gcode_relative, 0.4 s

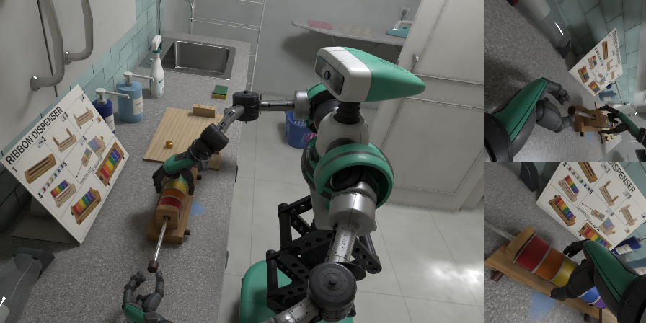R 520 122 991, 0 0 -100, 100 0 0, 81, tips 15 -1 124, 24 95 126, 6 95 125, -10 40 66, -21 39 59. L 519 434 988, 0 -100 -1, -93 0 37, 30, tips 15 -24 124, 24 -69 126, 6 -69 126, -10 -40 66, -21 -39 60. Base. Camera 371 937 1725, -4 -81 -59, -99 -5 13

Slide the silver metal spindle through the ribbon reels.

T1 G91 G1 X0.1 Y-0.4 Z-0.2 A0.0 B0.0 C0.0 S81.8
T2 G91 G1 X0.5 Y-1.9 Z-0.4 A0.0 B0.0 C0.0 S29.9
